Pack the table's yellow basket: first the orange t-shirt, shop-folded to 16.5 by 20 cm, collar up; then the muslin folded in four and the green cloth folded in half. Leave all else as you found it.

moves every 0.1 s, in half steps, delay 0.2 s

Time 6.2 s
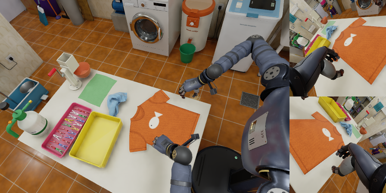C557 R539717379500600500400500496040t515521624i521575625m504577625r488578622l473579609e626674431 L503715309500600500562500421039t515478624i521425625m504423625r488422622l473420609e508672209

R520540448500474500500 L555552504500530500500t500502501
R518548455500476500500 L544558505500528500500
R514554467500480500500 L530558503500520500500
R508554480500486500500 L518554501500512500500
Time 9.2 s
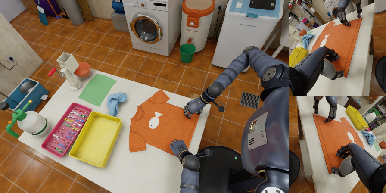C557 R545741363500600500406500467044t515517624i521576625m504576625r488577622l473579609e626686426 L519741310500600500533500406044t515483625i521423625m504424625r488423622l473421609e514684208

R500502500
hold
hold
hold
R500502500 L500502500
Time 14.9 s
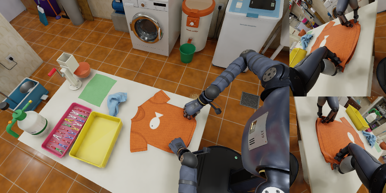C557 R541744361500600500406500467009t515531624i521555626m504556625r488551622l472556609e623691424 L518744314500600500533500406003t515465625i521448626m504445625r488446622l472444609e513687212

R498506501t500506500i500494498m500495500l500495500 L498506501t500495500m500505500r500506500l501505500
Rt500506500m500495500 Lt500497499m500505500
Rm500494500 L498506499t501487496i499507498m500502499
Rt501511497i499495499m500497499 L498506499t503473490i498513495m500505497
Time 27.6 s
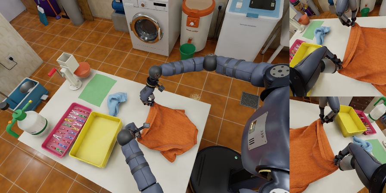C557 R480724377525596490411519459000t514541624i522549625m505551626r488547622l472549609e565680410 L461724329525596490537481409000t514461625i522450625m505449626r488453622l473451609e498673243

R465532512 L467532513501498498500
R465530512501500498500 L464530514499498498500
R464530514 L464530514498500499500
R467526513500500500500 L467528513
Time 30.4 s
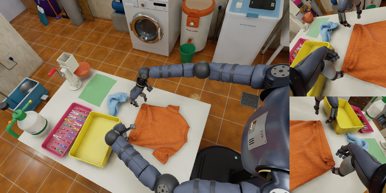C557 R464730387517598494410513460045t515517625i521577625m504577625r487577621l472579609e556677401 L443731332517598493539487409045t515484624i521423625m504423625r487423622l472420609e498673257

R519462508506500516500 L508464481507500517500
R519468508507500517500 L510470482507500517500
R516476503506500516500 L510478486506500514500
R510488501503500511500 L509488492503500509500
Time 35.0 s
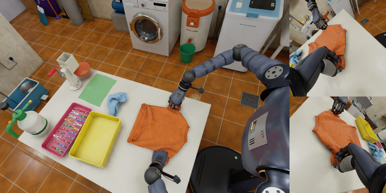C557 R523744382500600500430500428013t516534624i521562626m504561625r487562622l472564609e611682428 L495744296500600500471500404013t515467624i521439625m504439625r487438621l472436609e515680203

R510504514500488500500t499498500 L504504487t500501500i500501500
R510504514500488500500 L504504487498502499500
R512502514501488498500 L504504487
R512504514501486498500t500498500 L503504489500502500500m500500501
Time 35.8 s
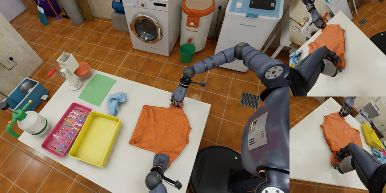C557 R528744387500600499445500417014t515532624i521561625m504561625r487562622l472564609e613681429 L497744291500600500468500405013t515467624i521439625m504439626r487438621l472436609e517678199

R509502513500488500500t500502500i500499500r500494500l500494500 L504504487
R509502513502490501500t501506499i499497500m500499500 L503504489500502500500i500499500
R509504511500492500500t501509497i499495499m500497499 L503506490
R506502506500494500500t501506498i499496499r500497500l501497500 L502504492m499499500
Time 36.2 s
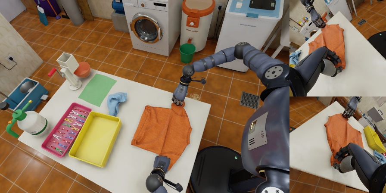C557 R530744389500600500452500412010t515535624i521560625m504561625r487558622l472560609e614680429 L497744289500600500467500405013t515468624i521439625m504439626r487438621l472436609e518678197

R503502503t500501500i500498500m500498500
R501502502501498498500t500497501
Rt500496501i500500501l500499500 Li500501500
Rt500497501r500499500l500499500
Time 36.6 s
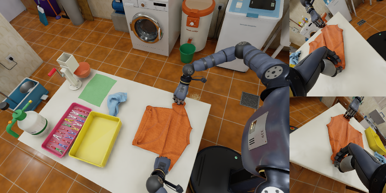C557 R531744390500600500454500411004t516539623i521558625m504558625r487555622l473557609e614680429 L498744288500600500467500406014t515467624i521438626m503438626r487438621l472436609e518677197

Lt500501501m501500500
Rt500498501r500499500l500499500
Rr500499500 Li500501499m501501499
R500498500t500498501i500501500m500501501r500501500l500501500 L501500498t500509500i500493499m500493499r500493500l500493500
R501490502502502501500t500495501i500505500m500504501r500507500l499507500 L501492498498498499500t500511500i500491499m500491499
R499476502501506502500t500491500i500509500m500508500r500511500l500510500 L500478500498494499500t500511499m500493500
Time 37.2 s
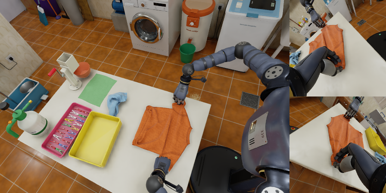C557 R531744390501600500455500411008t515535624i521558626m504559625r487554622l473556609e614680429 L498744288500600500467500406016t515468625i521438625m504437625r487437621l472435609e518677197

R498464499499510502500t500491500i500509500m500509500r501508499l499512500 L500464500500490500500t500503500i500498501m500498501
R492458498500518500500r500509500l500508500 L494460505500484500500t500499500m500501501
R481460492500524500500r500506500l500506500 L487462515500478500500t500497500
R471468487500528500500 L480468525500472500500
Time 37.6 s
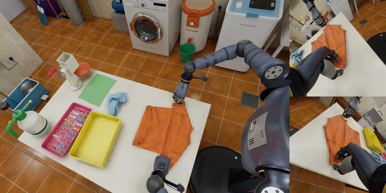C557 R530737390500600500448500415026t515526624i521567625m504568626r488564621l472568609e616677431 L497738288500600499474500403031t515477625i521431625m504431625r487431621l472429609e519675195

R463476485500530500500 L476474530500470500500
R459480483500528500500 L476480532500470500500
R460484481500528500500 L475484534500470500500
R460486481500528500500 L473486534500470500500
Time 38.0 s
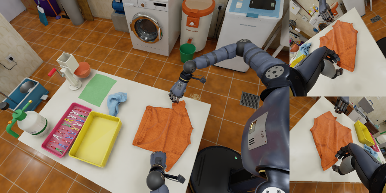C557 R523731387500600500431500428028t515525624i521568625m504568626r488569621l472571609e612677430 L493732294501600499495499400029t515475624i521431626m504432625r487431621l472429609e516674197

R460490481499528502500 L471488533500470500500
R457494483499528502500 L471494533499470502500
R457496483500528500500 L473498534501470502500
R457498483500528500500 L473498536502470501500
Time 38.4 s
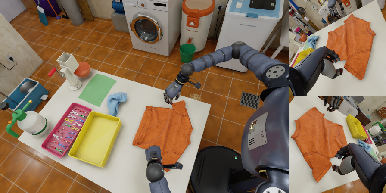C557 R514729383500600500417500444028t515525624i521568625m504568626r488569621l472571609e606680429 L487729302500600499518499402029t515475624i521431626m504432625r487431621l472429609e513676203

R458500481501528502500 L473500536502470501500
R458502481501528502500 L473502536501470502500
R458502481499528502500 L473504536499470502500e485514537
R456504480499528502500 L470504537501470502500e484512539
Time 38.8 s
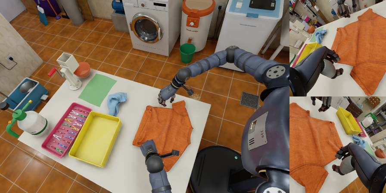C557 R504729379499600500407500462028t515525624i521568625m504568626r488569621l472571609e598684425 L481729309500600500539500408029t515475624i521431626m504432625r487431621l472429609e510680209

R454504480501528502500 L470504537501472502500
R454506478501526504500 L470504537501472502500
R456508478501526504500 L470506537503470505500
R456510480501526504500e459516469 L470508537503470505500
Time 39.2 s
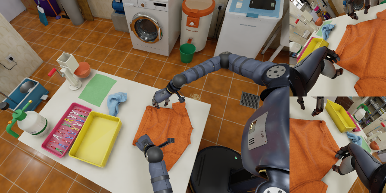C557 R494730375498600501402498482028t515525624i521568625m504569626r488569621l472571609e589689419 L474730317499600501558501419029t515475624i521431626m504432625r487431621l472429609e507683219

R455510482501528504500 L470510537503470503500
R457518483501526504500 L471518535503472505500
R462530486503522505500 L474532530503476505500
R471538491503516505500 L482540519501482504500
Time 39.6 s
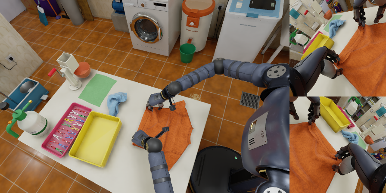C557 R485733371495600502400495502028t515525624i521568625m504569626r488569621l472571609e580693412 L467733325495600502575505434029t515475624i521431626m504432625r487431621l472429609e506688229

R485542495501510504500 L488542511501490504500
R495538496 L496538505501496502500
R500530500 L500530500
R500518500 L500518500
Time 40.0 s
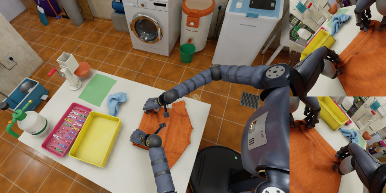C557 R480741370493600503401492510028t515525624i521568625m504569626r488569621l472571609e578698407 L464742328493600503580507441029t515475624i521431626m504432625r487431621l472429609e508693234

R500508500
R500502500500502500500
R500502500
hold
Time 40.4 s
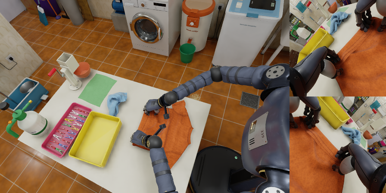C557 R480743370492600503401492511028t515525624i521568625m504568626r488569621l472571609e579699406 L464744328493600503580508441028t515475624i521431626m504432625r487431621l472429609e509694234

hold
R498502501t500491500i500508500m500509499r500508500l500508500 L498502499t501509501i500491500m500490500r500491500l500492500
R495502503t500480500i500517500m500518499r500516500l500516500 L496502501500498500500t501520500i500480499m500481499r500484500l500483500
R494502505499502498500t500469499i500524500m500521500r500523500l499521498 L491502502501496498500t501532499i500469498m500474499r500477500l500481500
R494502506499504498500t500461496i500526500m500523501r500522501l500522495 L492502500t501541495i500468497m500476500r501478501l500477494
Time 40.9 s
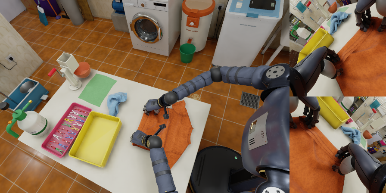C557 R480743370492600503401492511042t515519624i521575626m504577625r487576622l472579610e578699406 L464743328493600503580508441042t515480625i521423626m504423625r487423622l472421609e509694234

R494504506t501464492i500520499m500521500r500523500l500517493 L492504500499498498500t501539491i500480498m500480500r500477500l500482493
R494502506500502500500t501475491m500516500l501511495 L492502500499498498500t501526490i500493499m500488500
R494500506498502499500t500488494i500505498m500508499 L492500500t500512494i500501501r500492499
R492498506499504498500t499505502i500503499 L492500500500498500500t499497501
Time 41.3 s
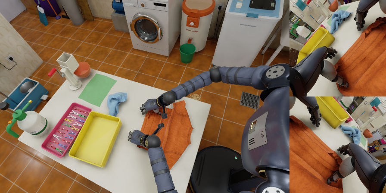C557 R479744371494600503401494513096t516477618i521603625m504604626r487604622l472602603e577699405 L462744329495600502582506443096t517522619i521393623m504396625r487395622l472397603e508693236

R493500504t499513506 L491500502500496500500t498487506
R493500504t500513506 L491500502499496498500t499486506
R494500505500502500500t500508503 L491500502t499491504
R494500505499504498500t500504501 L491500502501498498500
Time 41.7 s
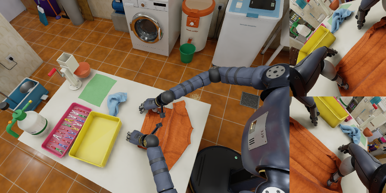C557 R477744372495600502401495515096t515484622i521606624m504606625r487606622l472604602e576698405 L460744329496600502583505445096t515516621i521394624m504394625r488393622l472396602e508693237

R494502505t499502501 L494502500501498498500t500497501
R492502506 L492502500
R492502506501502498500t500502501 L492502500498498499500t500497501
R494502506499504498500 L491502502498496499500
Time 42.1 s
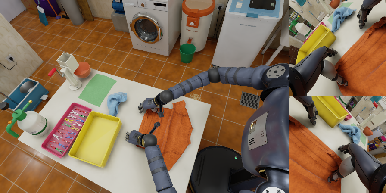C557 R476744374497600501401496517096t515487623i521606624m504606625r487606622l472604602e575698404 L459744329497600502584503446096t515513623i521394624m504394625r488393622l472396602e507693238

R494502505 L491504502
R493502504500502500500 L491502502501498498500
R493502504501502498500 L492502500501498498500
R492502506499502498500 L491504502501496498500
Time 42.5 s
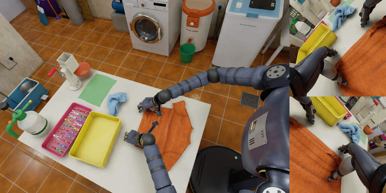C557 R475744375498600501402498519096t515487623i521606624m504606625r487606622l472604602e573697403 L457744329498600501585502447096t515513623i521394624m504394625r488393622l472396602e507692240

R492502506498502499500t499502500 L491504502
R494502506500504500500 L492502500500498500500
R494502505 L492502500499498502500
R493502504 L489502501
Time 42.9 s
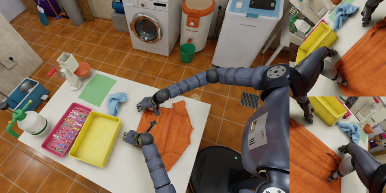C557 R473744376499600500402499521096t515488623i521606624m504606625r487606622l472604602e572697403 L455745329500600500586501449096t515513623i521394624m504394625r488393622l472396602e507692241

R493502504500502500500 L489504501500498500500t500497500
R494502506 L492504500500496500500
R494504506499502502500t500501500 L492504500
R492504506499504502500 L491504502500498500500t500498501
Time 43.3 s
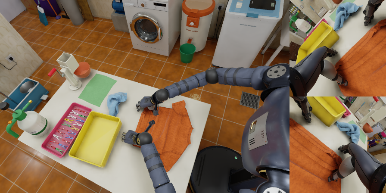C557 R472744377500600500403499522096t515489623i521606624m504606625r487606622l472604602e571697402 L454745329499600500587501451096t515511623i521394624m504394625r488393622l472396602e506692242

R493502504t500502500 L491502502500498500500t499497501
R492502506502502501500t500503500 L491504502
R493504504502502501500 L492504500500498500500t500495501m500499501
Rt500503501
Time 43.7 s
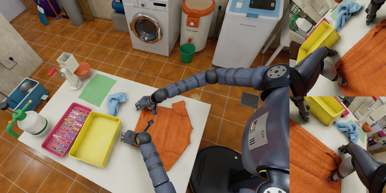C557 R471744378499600500403499524096t515489623i521606624m504606625r487606622l472604602e570697401 L452745329499600500588501452096t515511623i521394624m504394625r488393622l472396602e506692243

Rt500503501
Lt500498500
Lt499499500
hold
Lm499500499
L498506499500500500500t500499500
Rt500502500
hold
Rt501502501
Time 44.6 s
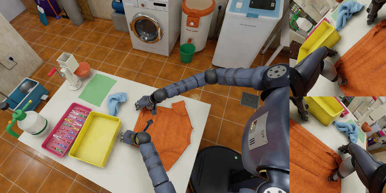C557 R470744378499600501403499525096t515491623i521606624m504606625r487606622l472604602e570696401 L451745329499600500588501453096t516509623i521394624m504394625r488393622l472396602e506692244

Rt501502501 L500504500
Lm501500500
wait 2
R499500502501500504500 L498500501503500505500
R499496502503500509500 L497496503505500512500
R500490500505500518500t500502500 L499490504507500517500
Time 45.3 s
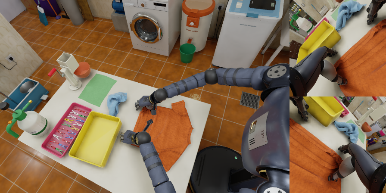C557 R470744378498600501403498525096t516490623i521606624m504606625r487606622l472604602e570697401 L451744330498600501588502453096t515509623i521394624m504394625r488393622l472396602e506692243

R502488499508500523500 L502486501508500521500
R505486497511500526500 L505486497511500526500
R507486498512500529500 L507486498510500530500t500502500
R507486496510500530500t500501501 L507486496510500530500t500503500
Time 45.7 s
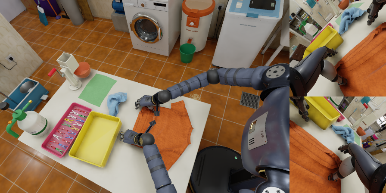C557 R470742378483598507405482524096t516492623i521606624m504606625r487607622l472604602e575699403 L451742330483598507587518454096t515508623i521394624m504394625r488393622l472396602e509695239

R509488498510500530500t499499501 L509486498512500529500t500504500
R509488498510500528500t499498500 L509488497512500529500t500502500
R509488497512500529500t499496499 L509488497512500529500
R509490497512500529500 L509490497510500528500e522522482
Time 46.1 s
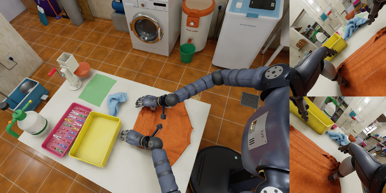C557 R471738378462592514411460522096t516491624i521606624m504606625r487607622l472604602e583705403 L452738330462591515580540456096t515512623i521394624m504394625r488393622l472396602e514700234

R509492497510500528500e531522493 L509490497510500528500
R509494497510500524500 L509492497509500526500
R507496496509500519500t500499500 L507494498508500521500
R505496497506500516500t500499500 L505496497506500516500
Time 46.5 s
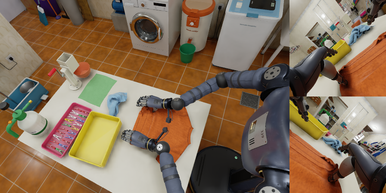C557 R472736377445581521421441518096t515488623i521606624m504606625r487607622l472604602e590710401 L453736329445581521570559460096t515512623i521394624m504394625r488393622l472396602e519705231

R504498499505500512500 L502498499505500512500
R502502501502500507500 L502500499
R500502500501500502500t500499499
hold
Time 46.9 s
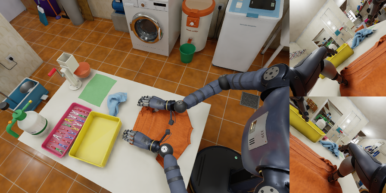C557 R473735377438575524427434515096t515488623i521606624m504606625r487607622l472604602e593712400 L454735329438574524565566462096t515512623i521394624m504394625r488393622l472396602e522707230

hold
Rt500500499 Lt499500500
Rt501501500
Rt501502501
Rt501504502 L498502501499500502500
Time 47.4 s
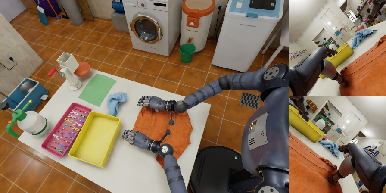C557 R473735377438575524426434515096t515488622i521606624m504606625r487607622l472604602e593712400 L454735329438575524565566462096t515512623i521394624m504394625r488393622l472396602e522707230

Rt501505502
Lt500501500
Rt500502500
Rt500499499
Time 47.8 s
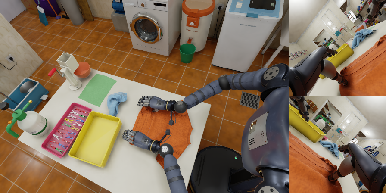C557 R473735377438575524426434515096t516493624i521606624m504606625r487607622l472604602e593712400 L454735329438574524564566462096t515512623i521394624m504394625r488393622l472396602e522707230

Rt499496499
Rt499495499
hold
Rt500497499
Rt500497499
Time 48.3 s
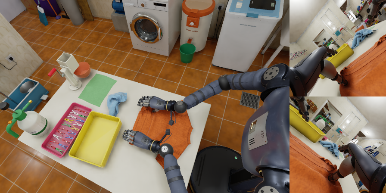C557 R473735377438575524427434515096t515490623i521606624m504606625r487607622l472604602e593712399 L454735329438574524564566462096t515512623i521394624m504394625r488393622l472396602e522707230

Rt500496499
hold
R499500502t500497499 L498502499
R497498503 L496500501t501501499
R495496503t500498499 L493498502
R491496503t499500499 L491498503
R488496507t499501500 L486498504
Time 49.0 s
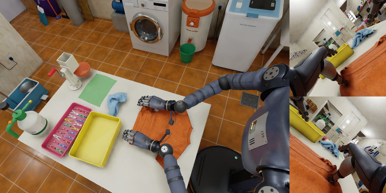C557 R473734377438575524426434515096t516487622i521606624m504606625r487607622l472604602e592712400 L453735329438574524564566462096t516512622i521394624m504394625r488393622l472396602e521707230

R485498508t500501501 L484500506t500499500
R483498507t500501501 L482500505t500497501
R481500507t500500501 L482500505t500498501
R481500507 L481500507t499500501
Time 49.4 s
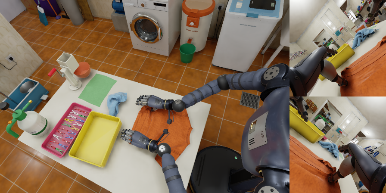C557 R469734379438575524427434515096t515488623i521606624m504606625r487607622l472604602e590711399 L450735330437574524564566462096t516512622i521394624m504394625r488393622l472396602e520707232

R481500509 L481500507
R481498509 L479498506
R481500509 L479498506
R481500507 L479500506
